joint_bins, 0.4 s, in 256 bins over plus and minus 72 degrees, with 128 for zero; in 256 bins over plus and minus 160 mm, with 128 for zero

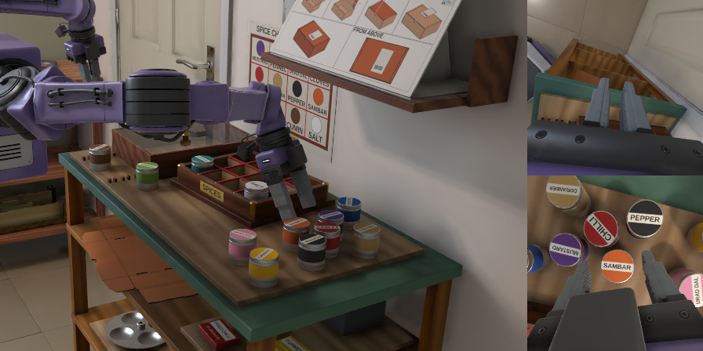R joints 132 72 39 108 -78 -99 133, 495 -466 937, 16 -41 -90, -93 -36 0, 68. L joints 155 74 28 113 -56 -95 -26, 479 395 1004, 19 7 -98, 98 8 20, 18. Torso joints 727. Base. Camera -349 -1414 1466, 59 73 -35, 79 -61 5

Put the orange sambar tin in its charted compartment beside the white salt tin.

123 127 126 127 123 135 128 185 128 128 128 128 128 128 128 49 128 128 128 128
